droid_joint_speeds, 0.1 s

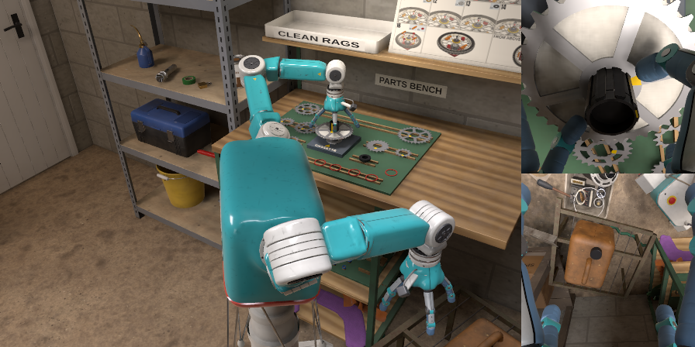R joints 21 140 -7 127 -42 73 115, 294 -383 1002, 0 0 -100, 0 100 0, 126, tips 0 -73 123, 72 0 123, 0 72 123, -72 0 123. L joints 74 120 -67 116 -68 87 -86, 312 520 946, -2 -1 -100, -19 -98 1, 54, tips 0 34 116, 85 0 117, 0 -34 115, -85 0 116. Torso joints 325. Base. Camera -39 -1076 1824, 3 84 -55, 99 -9 -7

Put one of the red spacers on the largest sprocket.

[-0.01, 0.01, 0.01, 0.00, 0.01, 0.00, 0.01, 0.00, 0.000, 0.000, 0.000, 0.000, 0.000, 0.000, 0.000, 0.000, 0.000, 0.000, 0.000, 0.000, 0.12, -0.02, 0.27, -0.19, 0.13, 0.40, -0.02, 0.56, 0.000, 0.000, 0.000, 0.031, 0.000, -0.023, 0.000, 0.000, 0.000, -0.018, 0.000, -0.018, 0.000, 0.000, 0.000, 0.00]
